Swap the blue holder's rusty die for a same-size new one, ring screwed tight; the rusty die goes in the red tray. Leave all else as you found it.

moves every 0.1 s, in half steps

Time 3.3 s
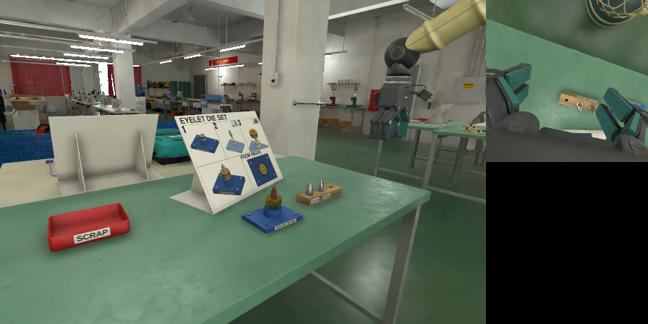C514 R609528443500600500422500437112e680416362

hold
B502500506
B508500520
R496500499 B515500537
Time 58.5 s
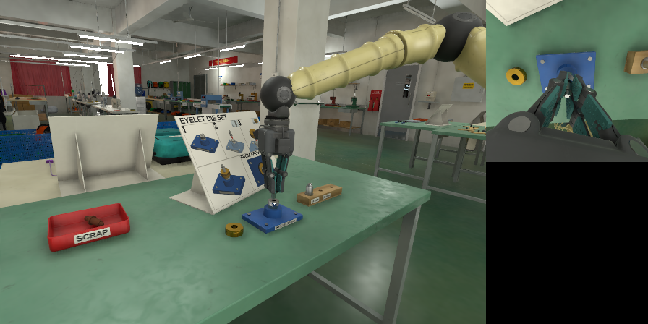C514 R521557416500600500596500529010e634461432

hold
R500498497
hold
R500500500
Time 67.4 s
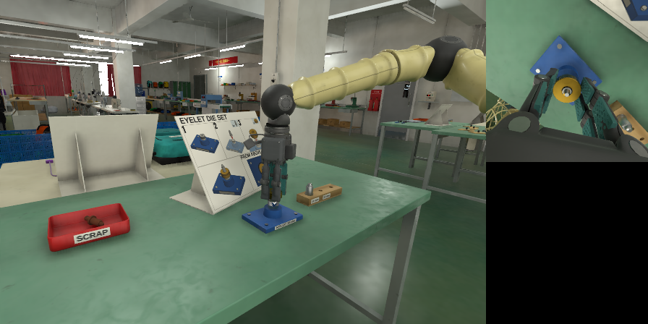C514 R522561416500600500542500591040e635473440

R501504499
R501510499
R500514500
R500514500500506500500e497508503
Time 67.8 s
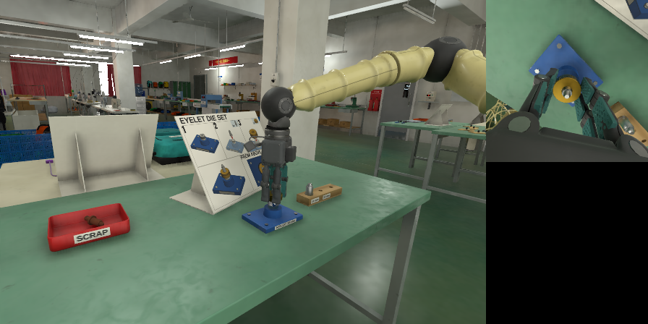C514 R522563415500600500542500591040e635474441

R499508499501544501500e496494496
R500504500501584499500e494474484
R500504500501604499500
R500504500501608499500e490460471
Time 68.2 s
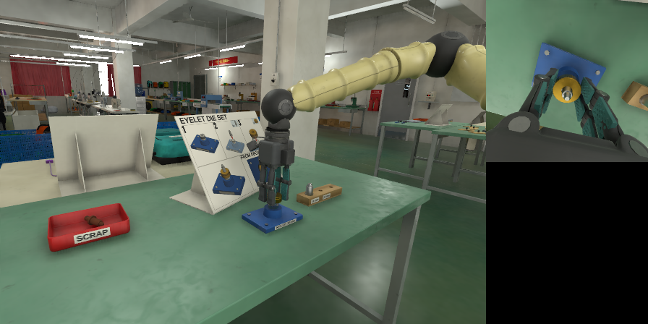C514 R522564415499600500581501558041e634469438

R500504500501610499500
R500504500501612499500e486458464
R500504500501612499500
R500504500501612499500e481454458
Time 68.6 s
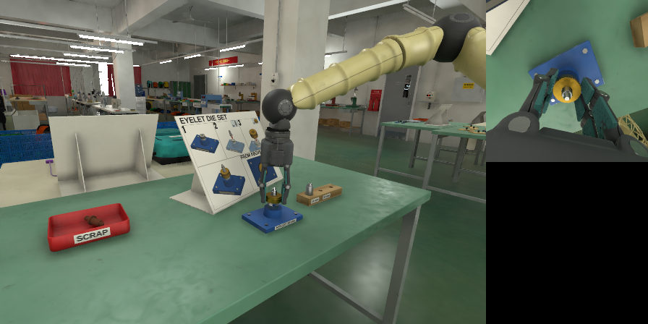C514 R522564415499600500598501480040e632460431

R500504500500612497500
R500504500500614497500e476452449
R500504500500612497500
R501504501500612497500e470452440
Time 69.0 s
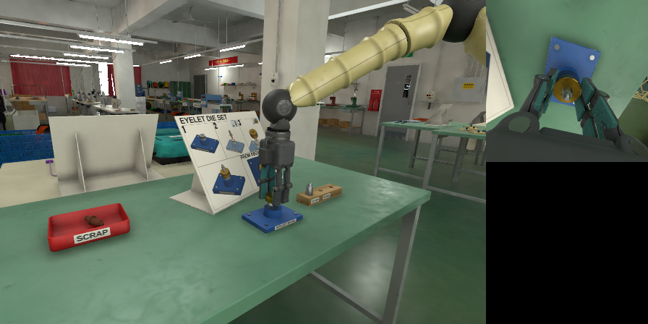C514 R522564415499600500559501419040e628450420

R501504501500614497500
R501504501500612497500e465456432
R501504501500612497500
R501504501500612497500e460462426
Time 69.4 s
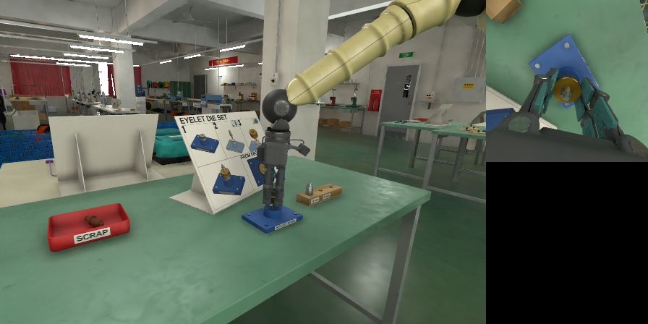C514 R522564415499600500469500405040e622440405

R501504501500610497500
R501502501500612497500e456470421
R501502501501614499500
R501502501501612499500
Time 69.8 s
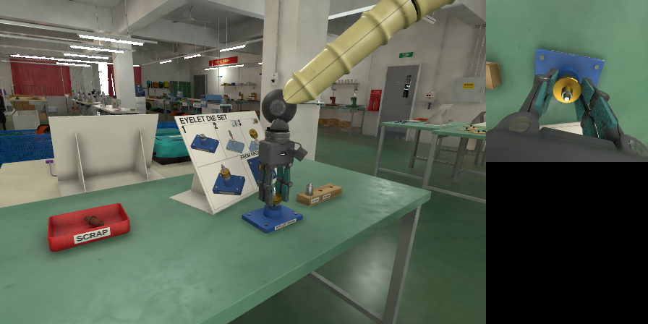C514 R522564415499600500409499459040e614433389

R501502501501612499500e449482414
R501502501501610499500
R501500501501612499500
R501500501501610499500e449500414
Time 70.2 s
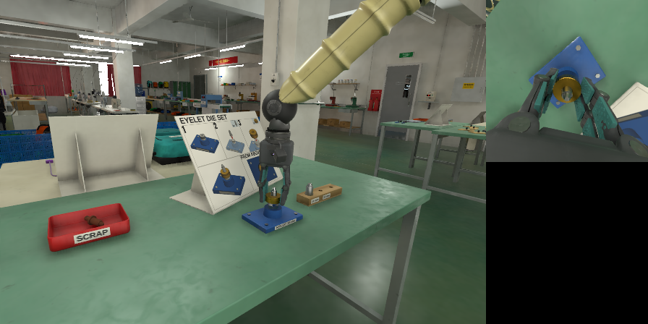C514 R522564415499600499408499540040e604430370

R501500501501574499500
R501500501501530499500
R501500501501506499500
hold
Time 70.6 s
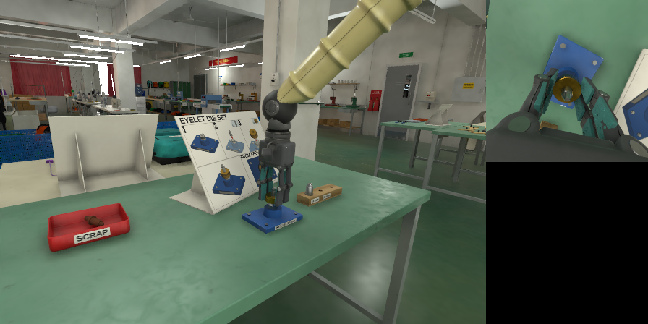C514 R522564414499600500427499568040e600430363

R500500503501500499515
R500500503501498499513
hold
hold
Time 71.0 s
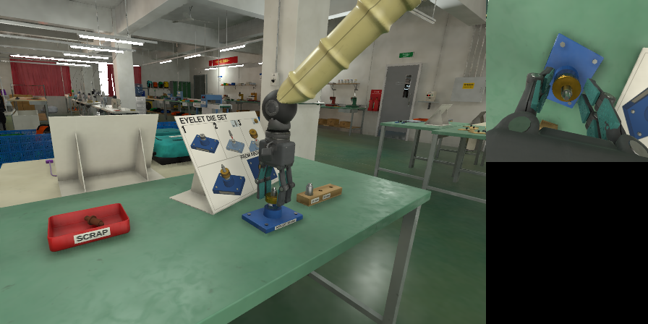C514 R522565415499600500427499568054e599430363

R500500497500496500500
R500500497499462499500
R500500500499418499500
R500500500500396500500
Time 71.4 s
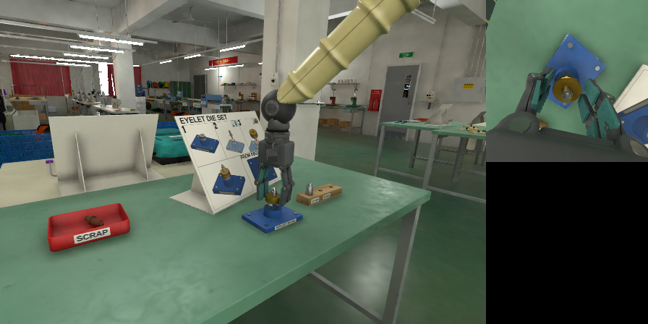C514 R522565415500600500410500544054e602430369

R500500500500388500500e549508588
R500500497500388500500
R501500501500388500500
R501500501500388500500
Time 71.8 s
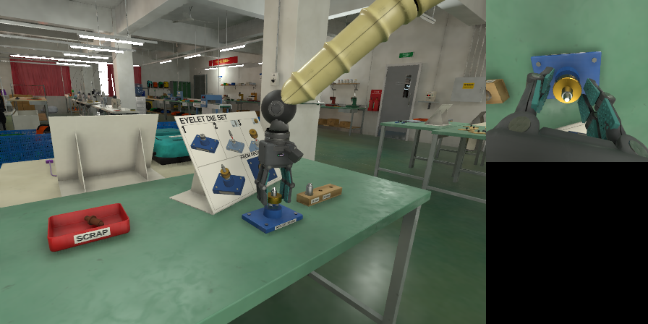C514 R522565415500600500404500471054e612432387

R500500500499390499500e544532587
R499500499499390499500
R500500500497390500500
R501500499499388501500
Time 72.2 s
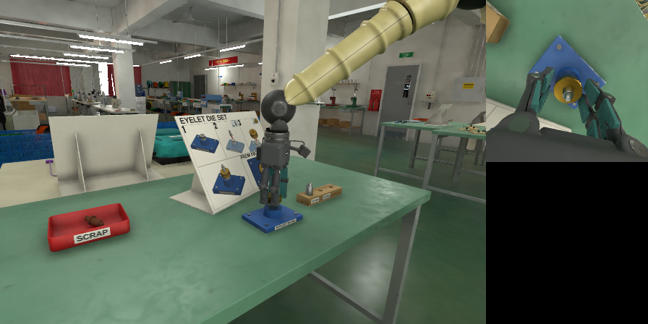C514 R522565415500600500466500406054e621440405

R500500500499388501500e536546575
R500500500500390500500
R499500499500388500500e526550565
R500500497500388500500
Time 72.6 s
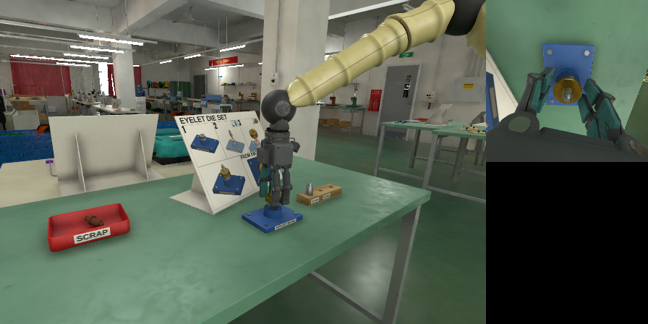C514 R522564415500600500547501412054e628450420

R500500500499390499500
R499500499499390499500e519552551
R499500499499388501500
R500502500499390501500
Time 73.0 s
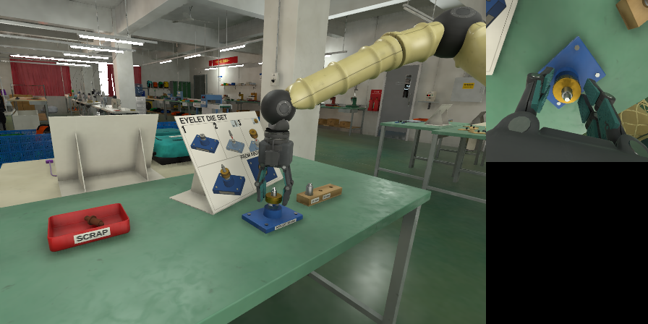C514 R522564415500600500597500476054e632460431

R500500500499388501500
R499500499499390499500e510546534
R500500500500394500500
R500500500500426500500
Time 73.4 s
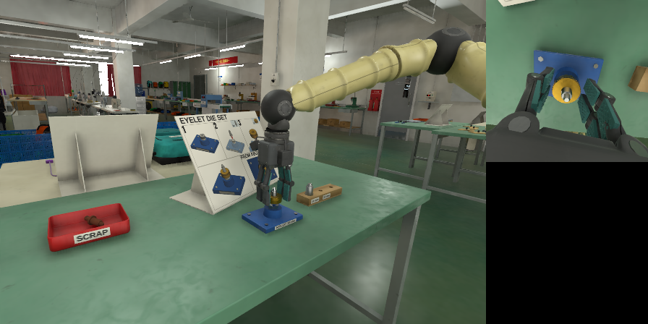C514 R522564416500600500584500555054e634470438

R500498497500468500500
hold
R500500500500500500474
hold
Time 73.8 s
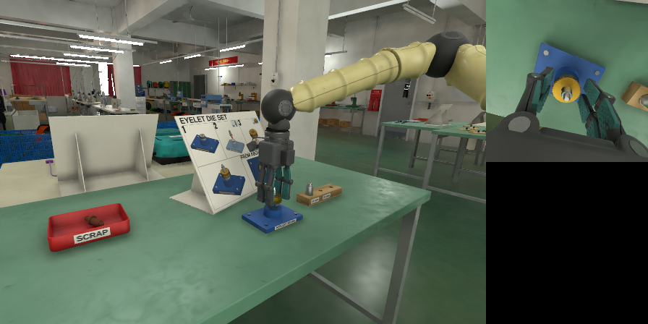C514 R522564416500600500575500566050e634471438

hold
R501502501500502500500
hold
hold
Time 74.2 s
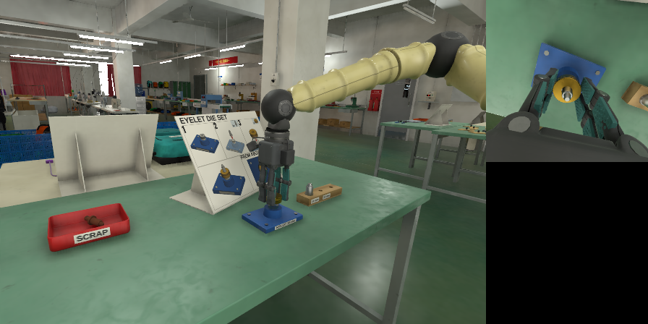C514 R522564415500600500575500566041e634471438

R501502501500546500500e496488493
R501502501501592499500
R501502501501610499500e490460471
R501502501501610499500
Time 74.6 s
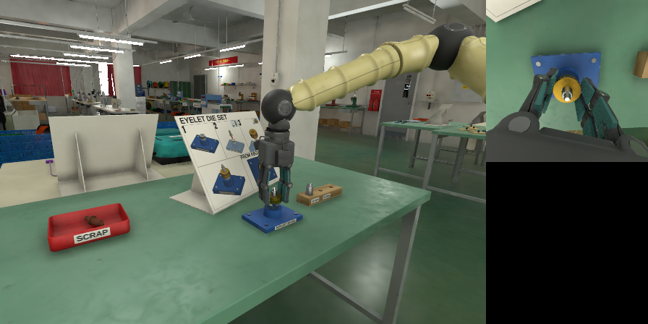C514 R522564415500600500598500519041e633466435

R501502501501612499500e488456463
R500502500501612499500
R500502500501610499500e481452455
R500502500501610499500
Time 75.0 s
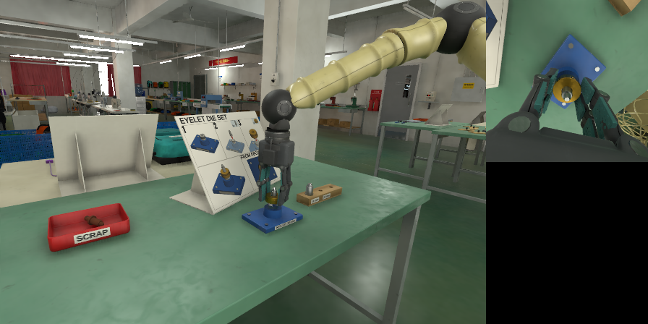C514 R522564415499600500586501449041e630456427

R500502500501610499500e476452446
R500502500501608499500
R500502500500608497500
R500502500500610497500e467456433
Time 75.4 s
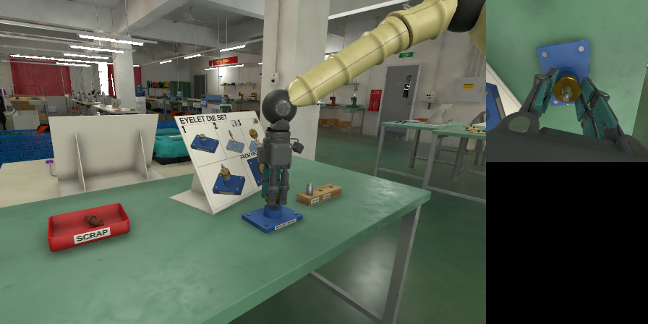C514 R522564415499600500511500401041e626445414

R500502500500610497500
R500502500501610499500e463460429
R500502500501610499500
R500502500501610499500
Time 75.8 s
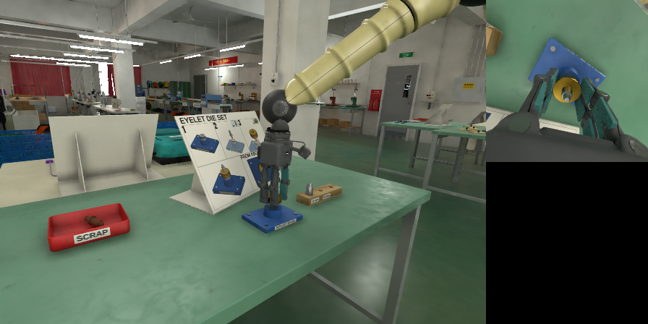C514 R522564415499600500443499418041e619436399

R500502500500610497500e455472417
R500502500500610497500
R501502501501608499500e452482417
R500502500501608499500
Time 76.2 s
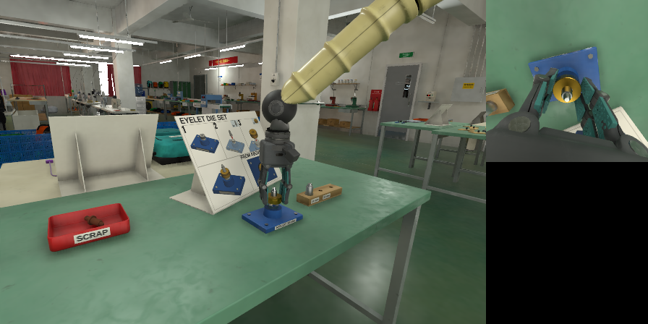C514 R522565415499600499401499487041e610431382

R500502500501610499500
R500502500503610497500e448496412
R500502500503608497500
R500502500501608499500
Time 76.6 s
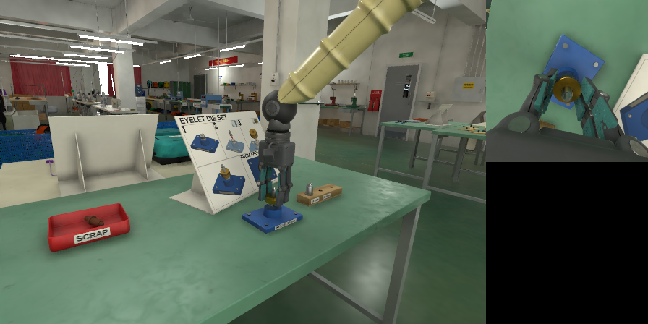C514 R522565414499600500430499571041e600430364

R500500500501610499500
R499500501500602497500
R499500501500562497500
R499500501501522499500
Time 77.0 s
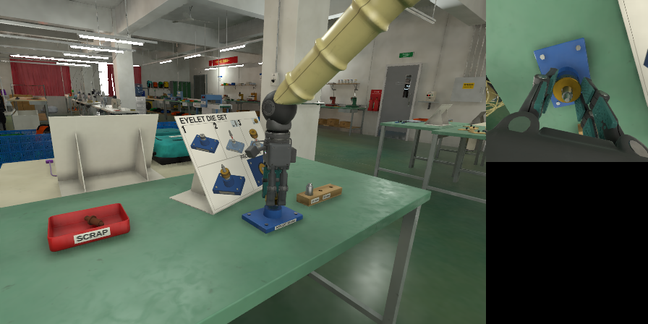C514 R522565414500600500490500600041e590433348

R499500501500502500500
hold
R499500501500498500515
R500500500500498500513
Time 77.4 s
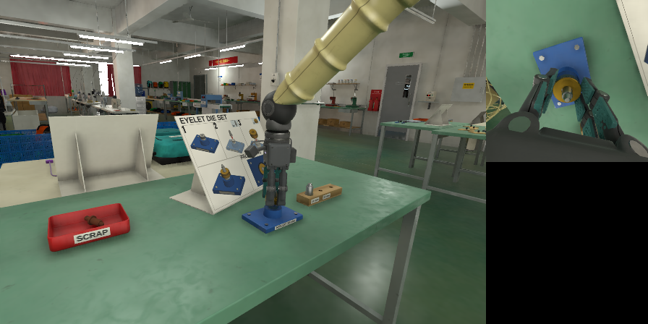C514 R522565414500600500492500600041e590433348

hold
R500500500
R500500500500492500500
R500500500500454500500e524490538
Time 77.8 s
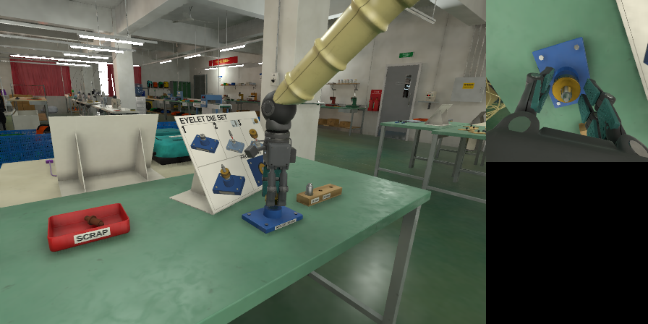C514 R522565415500600500491500600054e590433348

R501500499500412500500
R501500501500392500500
R500500500500388500500e551492586
R499500499499388499500
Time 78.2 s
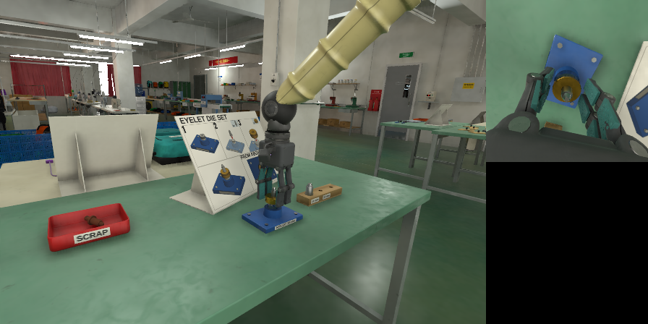C514 R522565415500600500425500566054e600430364

R501500499499390499500
R500500500500388500500e551508589
R500500500500388500500
R500500500500390500500
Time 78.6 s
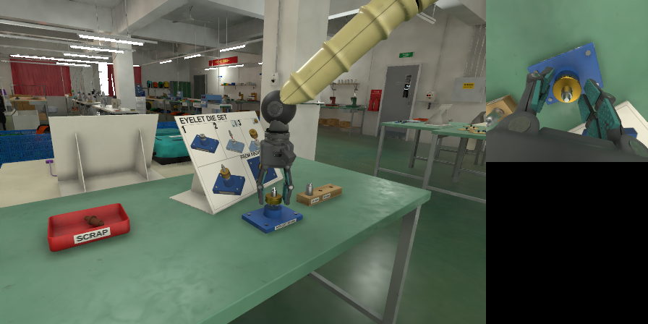C514 R522565415500600501401500489054e610431383

R499500499497390500500
R500500497497388500500e545532589
R501500501500388500500
R500500500500388500500e540538580
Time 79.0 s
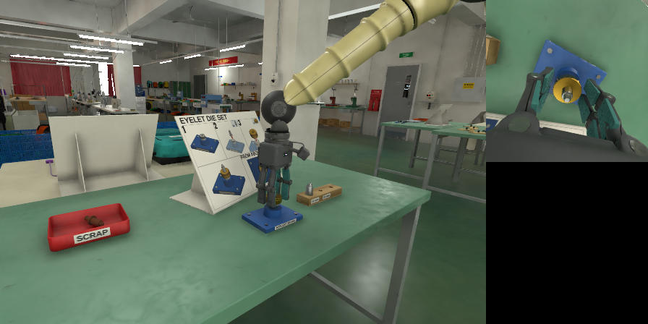C514 R522565415500600500442500419054e619437400

R499500496500388500500
R500500500499390499500
R500500500499390499500e532550571
R499500499499390501500
